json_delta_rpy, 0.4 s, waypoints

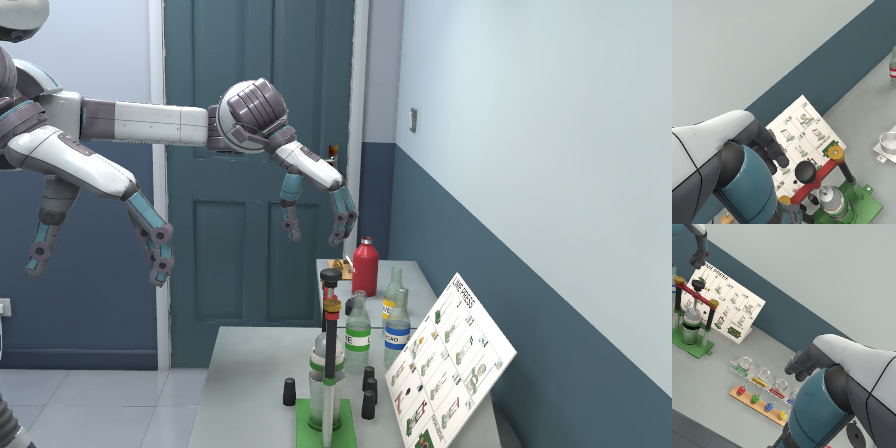R 432 -543 445, 0 0 -100, 100 0 0, 119, tips 21 -14 152, 30 130 154, 6 130 155. L 702 -136 378, 2 -2 -100, -97 25 -2, 53, tips 21 -21 153, 30 -94 155, 6 -95 155. Base. Camera 658 -1318 702, 7 97 -25, 100 -6 4

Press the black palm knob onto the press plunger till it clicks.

{"right": {"position": {"x": -0.2, "y": 0.8, "z": 0.1}, "rotation": {"roll": -0.1, "pitch": 0.1, "yaw": 0.0}}, "left": {"position": {"x": -46.7, "y": 58.4, "z": 7.6}, "rotation": {"roll": 0.1, "pitch": 0.4, "yaw": 0.0}, "grip": 0.45, "thumb": {"thumb_x": 0.1, "thumb_y": 0.3, "thumb_z": 0.0}, "index": {"index_x": 0.0, "index_y": -0.1, "index_z": 0.0}, "middle": {"middle_x": 0.0, "middle_y": -0.1, "middle_z": 0.0}}, "base": {"forward": -0.1, "left": 0.1, "turn_left": 0.0}}
